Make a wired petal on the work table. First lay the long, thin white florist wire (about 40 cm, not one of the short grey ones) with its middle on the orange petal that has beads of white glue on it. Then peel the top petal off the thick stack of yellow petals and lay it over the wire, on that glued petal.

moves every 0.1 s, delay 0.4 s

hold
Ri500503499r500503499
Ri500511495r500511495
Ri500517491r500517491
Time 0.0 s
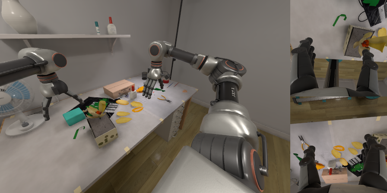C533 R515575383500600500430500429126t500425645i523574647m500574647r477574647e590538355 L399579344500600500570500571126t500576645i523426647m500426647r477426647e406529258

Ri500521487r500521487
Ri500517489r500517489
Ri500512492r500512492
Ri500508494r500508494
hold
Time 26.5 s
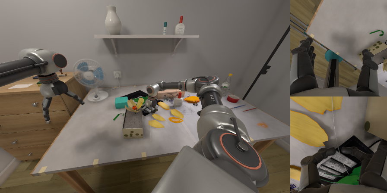C533 R508641405492600500400492497012t500484629i523603629m500514630r477603629e580559363 L399579344500600500570500571126t500576645i523426647m500426647r477426647e405529258

Rt500504500m500496500
Rt500504500
Rt500504500m500495500
Rt500505500m500494500
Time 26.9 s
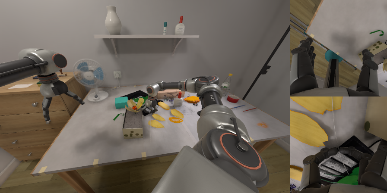C533 R508641405492600500400492497002t500489629i523603629m500508631r477603629e580559363 L399579344500600500570500571126t500576645i523426647m500426647r477426647e405529258

Rm500494499
Rt500505499
Rt500502497m500494496r500499501
R500500500t500504496i500496503m500491494r500496503
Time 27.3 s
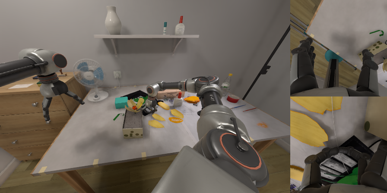C533 R508641405492600500400492497000t500492630i523603629m500506632r477603629e580559363 L399579344500600500570500571126t500576645i523426647m500426647r477426647e405529258

R500495500t500506495i500494505m500488492r500494505
R501489500i500494505r500494505
R503483500t500505497i500494505m500491495r500494505
R504480500t500504498i500494505m500493496r500494505
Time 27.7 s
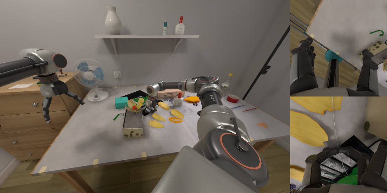C533 R508641405492600500400492497000t500493630i523603629m500505633r477602629e580558363 L399579344500600500570500571126t500576645i523426647m500426647r477426647e405529258

R504482500i500493505r500493505
R503487500i500496503r500495503
R502494500i500499501r500498501
Ri500499500r500498501
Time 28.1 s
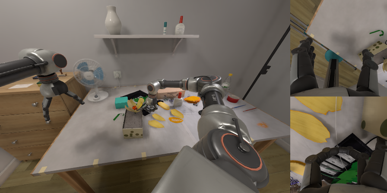C533 R509635405492600500400492497000t500492630i523596635m500505632r477595635e582558362 L399579344500600500570500571126t500576645i523426647m500426647r477426647e405529258

Ri500501499r500498501
hold
Ri500499501
hold
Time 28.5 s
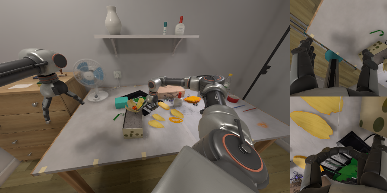C533 R511631405492600500400492497000t500492630i523592638m500505633r477590639e584557361 L399579344500600500570500571126t500576645i523426647m500426647r477426647e405529258

Ri500498501
Ri500501499
Ri500501499
Ri500499500
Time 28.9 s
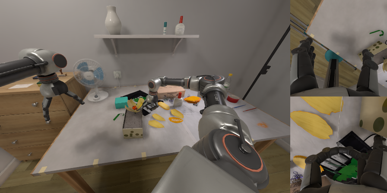C533 R511631405492600500400492497000t500492630i523591638m500505633r477588640e584557361 L399579344500600500570500571126t500576645i523426647m500426647r477426647e405529258

Ri500498501
hold
hold
R509499500
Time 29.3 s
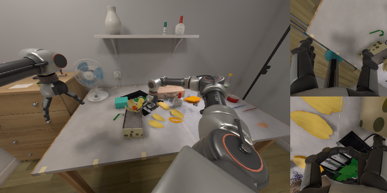C533 R511631405492600500400492497000t500492630i523591638m500505633r477588640e584557361 L399579344500600500570500571126t500576645i523426647m500426647r477426647e405529258

R518498499
R524496495500498500500
R527494491499496500500
R525491488499492500500
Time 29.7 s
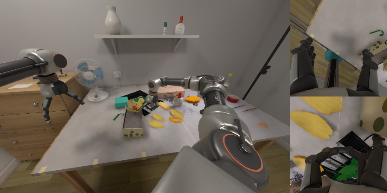C533 R511631405492600500400492497000t500492630i523589639m500505633r477588640e584557361 L400579344500600500570500571126t500576645i523426647m500426647r477426647e405529258

R520488488500489500500m500492495
R515486490499486500500i500499501
R511487493499483500500t500505497i500498501r500498501
R508486496499482500500i500495503m500491494r500496502
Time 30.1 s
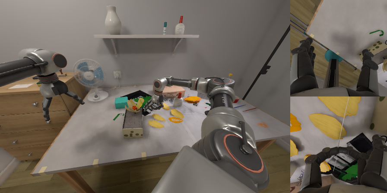C533 R522629402492600499401492492000t500492630i523589639m500505633r477588640e592558357 L399579344500600500570500571126t500576645i523426647m500426647r477426647e405529258

R507484497499483500500t500506496i500495503m500490494r500494503
R507484497499483500500i500494503m500489493r500494503
R507484496499482500500t500507495i500495503m500488492r500495503
R507485496499482500500i500496502r500496502
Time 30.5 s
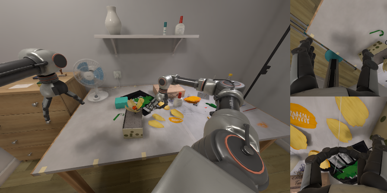C533 R528623398492600497405491470000t500492630i523587640m500505633r477587640e600560352 L399579344500600500570500571126t500576645i523426647m500426647r477426647e405529258

R507486496499482500500i500496502r500497502
R508488495499483500500i500498501
R508489493499483501500i500498501
R507491492499482501500r500499500
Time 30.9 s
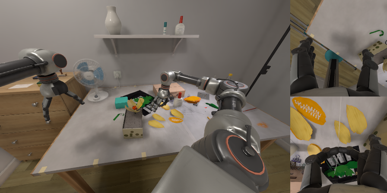C533 R531615397492600494417490445000t500492630i523581644m500505632r477581644e601560350 L399579344500600500570500571126t500576645i523426647m500426647r477426647e405529258

R507492491500482500500
R507493490500483500500
R508495488499483500500e505505495
R508497487499482500500e505506494
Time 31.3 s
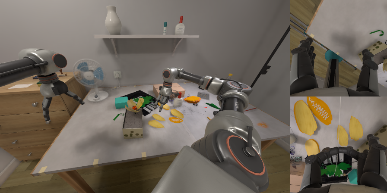C533 R535610394493599491435488425000t500493630i523578645m500505632r477579645e603560349 L399579344500600500570500571126t500576645i523426647m500426647r477426647e405529258

R507498487499482500500e506506494
R507499486499482500500e506506494 Le500501500
R507500485499482500500
R506501486499483501500
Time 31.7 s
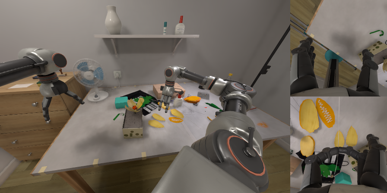C533 R538607389496599489458488410000t500493630i523578645m500505632r477578645e606561347 L399579344500600500570500571126t500576645i523426647m500426647r477426647e406529258

R506503488499483501500
R505505490499482500500t500505497m500491495
R505508492499483500500i500502499m500492495r500502499
R505513494499488500500m500491495
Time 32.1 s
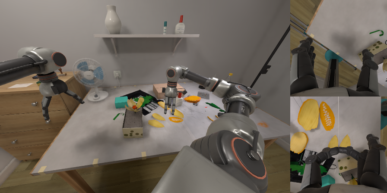C533 R541606383499599487484487402000t500493630i523578645m500505632r477578645e609563344 L400578344500600500570500571126t500576645i523426647m500426647r477426647e406529259

R505519496500494500500
R503525501500497500500t500504498i500504498m500493496r500504498e502506496
R501529506i500506497r500506497
R499531509t500504497i500506497m500492495r500506497
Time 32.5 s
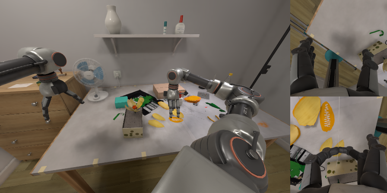C533 R544609379501599486510486401000t500492630i523579645m500505633r477578644e611564342 L400578344500600500570500571126t500576645i523426647m500426647r477426647e406529258

R499531510t500505497i500503498
R499529510i500499500m500491494r500500501
R499528509t500506496i500497501m500490493r500496502
R500522507i500495502m500489493r500494503
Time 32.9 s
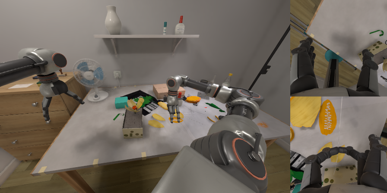C533 R545621380502599486514486402000t500492630i523583643m500505633r477583642e612567341 L399579344500600500570500571126t500576645i523426647m500426647r477426647e405529258

R500515506t500507495i500496502m500488492r500496502
R500511504t500506496i500496502m500490493r500497502
R500509503t500505497i500499501m500492495r500499501
R500509503t500504498i500503499m500493496r500502499
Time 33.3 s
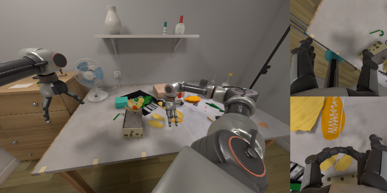C533 R544634384502599486514485402000t500492630i523583643m500505632r477583643e609565343 L399579344500600500570500571126t500576645i523426647m500426647r477426647e405529258

R500508503i500506497r500505497
Ri500506497r500506496
R499501500i500505497r500505497
Rr500504498
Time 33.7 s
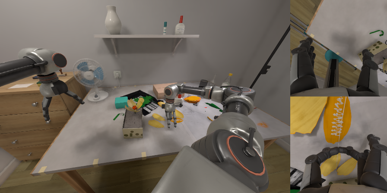C533 R544639386502599486513486402000t500492630i523580644m500505632r477580645e608565345 L399579344500600500570500571126t500576645i523426647m500426647r477426647e405529258

R500500500i500502499
Ri500502499r500502499
Rt500499498i500505497m500499497r500504497
R500499500t500490499i500511493m500510498r500510493
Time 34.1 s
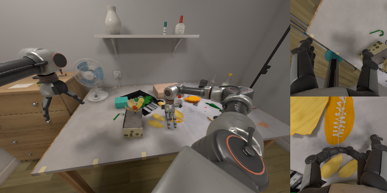C533 R544641386502599486513486402000t500492630i523586641m500505633r477586641e607564345 L399579344500600500570500571126t500576645i523426647m500426647r477426647e405529258

R500498500t500484499i500513491m500517498r500513491
R500497500t500485500i500511491m500517499
R500491502m500511500r500507494
R500484505500502500500i500503497r500503497
R501483509501507500500i500504496
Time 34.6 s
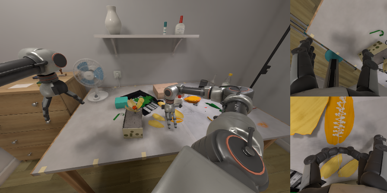C533 R544640386502599486513486402003t500488629i523594636m500509631r477593636e607564345 L399579344500600500570500571126t500576645i523426647m500426647r477426647e405529258

R501486513501513499500i500504496
R502487517501516499500
R501488521502518499500
R502488523502519499500
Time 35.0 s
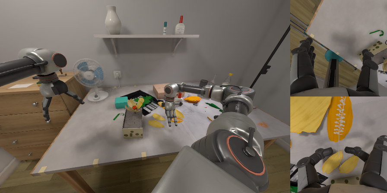C533 R544635388501599486511486402028t500477629i523599632m500522631r477602630e608564345 L399579344500600500570500571126t500576645i523426647m500426647r477426647e405529258

R502488523502518499500
R502490523502518499500
R502492524502518499500
R502495524503518499500
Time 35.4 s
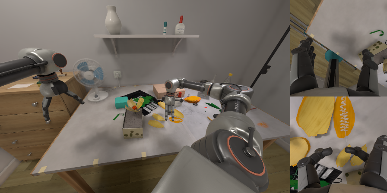C533 R545630396499599488485488402030t500475629i523599632m500523631r477602629e606563346 L399579344500600500570500571126t500576645i523426647m500426647r477426647e405529258

R502496523503518499500
R502498523502519499500
R501500524502519499500i500504496
R502502524503518499500
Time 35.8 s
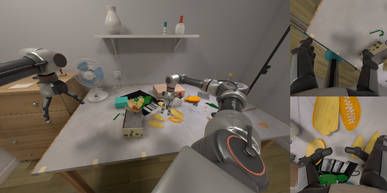C533 R545625407498600491459491409030t500475629i523599633m500523631r477603629e602561350 L399579344500600500570500571126t500576645i523426647m500426647r477426647e405529258

R502503524503518499500
R501505522502517499500
R501508518502515499500i500504496e487496507
R501512512502509499500e491497505
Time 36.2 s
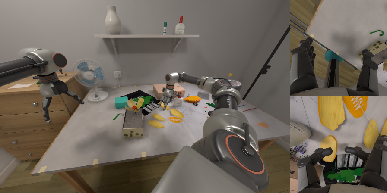C533 R546625417497600495434494425030t500475629i523599633m500523631r477603629e597559353 L399579344500600500570500571126t500576645i523426647m500426647r477426647e405529258

R501514507501503500500
R501510503
Ri500504496
hold
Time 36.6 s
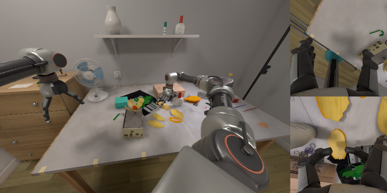C533 R547628426498600498418497442030t500475629i523598633m500523631r477603629e592558357 L399579344500600500570500571126t500576645i523426647m500426647r477426647e405529258

hold
R500507499
R501514498i500504496
R501515497
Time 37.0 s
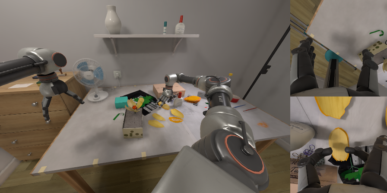C533 R547631427498600498418497443030t500475629i523598633m500523631r477603629e590558358 L399579344500600500570500571126t500576645i523426647m500426647r477426647e406529258

R501513497
R500510499i500507494
R500507500
R500506500i500504496
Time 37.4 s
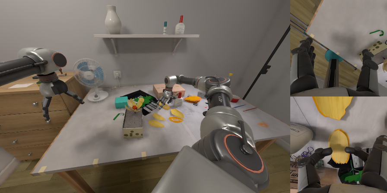C533 R547635427498600499418497443030t500475629i523598633m500523631r477603629e590558358 L400579344500600500570500571126t500576645i523426647m500426647r477426647e406529258

R500506500
R500506500
R500505500i500504497
Ri500504496
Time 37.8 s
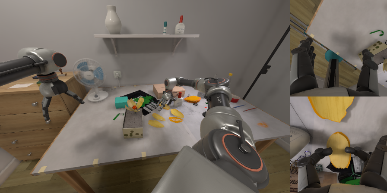C533 R547639426498600499418497443030t500475629i523602629m500523631r477603629e590559358 L399579344500600500570500571126t500576645i523426647m500426647r477426647e406529258

R500502500
Ri500501499
Rm500501501
Rt500502500m500498500
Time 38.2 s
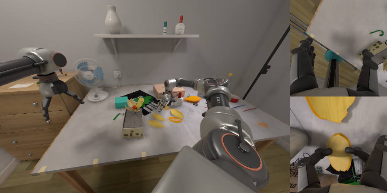C533 R547641426498600499418497443029t500476629i523601631m500522630r477603629e589560359 L399579344500600500570500571126t500576645i523426647m500426647r477426647e406529259

Rt500508500m500492500
Rt500501500m500499500
Rt500502500i500498502m500496499r500498502
Rt500503498i500494505m500494497r500495505
Rt500504498m500493497r500494505
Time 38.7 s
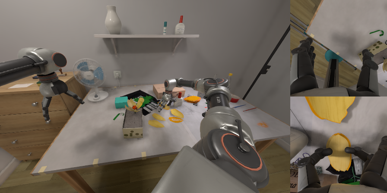C533 R547641426498600499418497443028t500476628i523603629m500522630r477603629e589560359 L399579344500600500570500571126t500576645i523426647m500426647r477426647e406529259

Rt500504499i500494505m500494498r500494505
Rt500504499i500494505m500496499r500494505
Ri500494505m500497500r500494505
Rt500504500i500493505m500497500r500494505
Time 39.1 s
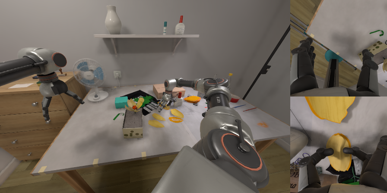C533 R547641426498600499418497443019t500480627i523600632m500516628r477600631e589560359 L399579344500600500570500571126t500576645i523426647m500426647r477426647e406529259

Rm500497500r500493505
Rt500504500m500497500
R500500500t500504500i500496502m500497500
R501500501i500496503m500497500r500495503
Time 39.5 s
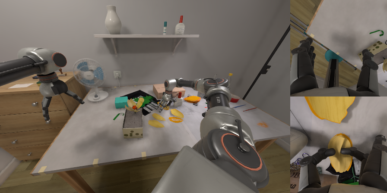C533 R547641426498600499418497443010t500484626i523593637m500511627r477596635e589560359 L399579344500600500570500571126t500576645i523426647m500426647r477426647e406529259

R501499501t500504500i500495503m500497500
R500498501i500495503m500497500r500495503
R500496500t500503499i500499501m500496499r500494504
R500493500t500504499i500498501r500494504
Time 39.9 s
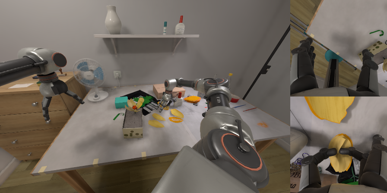C533 R547641426497600498418497443003t500487627i523589640m500508627r477592638e589560358 L400579344500600500570500571126t500576645i523426647m500426647r477426647e406529259

R500487500t500503499m500497499r500495503
R500482500t500502500i500501499m500499501r500499500
R500481500i500502499r500502498
R500484500i500502498
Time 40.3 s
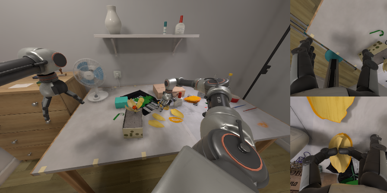C533 R547639426497600499418497443000t500489627i523586642m500507628r477587641e590560358 L399579344500600500570500571126t500576645i523426647m500426647r477426647e406529258

R500490500i500502498r500501499
R500497500500500499500i500503498r500501499
R500500500i500501499r500501499
Rr500502499
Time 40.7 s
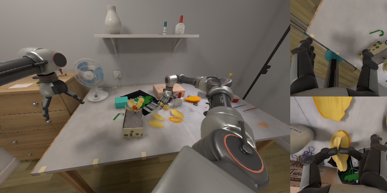C533 R547632426498600499418497443000t500489628i523587641m500507629r477585642e591558357 L399579344500600500570500571126t500576645i523426647m500426647r477426647e406529259

Ri500499500
hold
R502497496500498500500
R504492491499494501500i500501500
